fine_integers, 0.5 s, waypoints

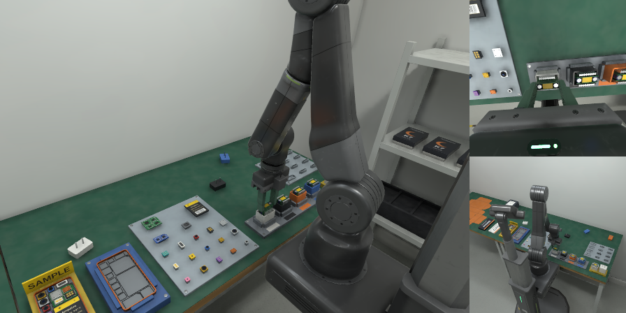R 302 -19 80, 0 0 -100, 0 -100 0, 44. Base. Camera -154 569 643, 63 -61 -48, -66 -74 6
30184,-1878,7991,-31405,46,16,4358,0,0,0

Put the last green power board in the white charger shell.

30172,-1903,6862,-31455,6,161,3359,20,33,-2
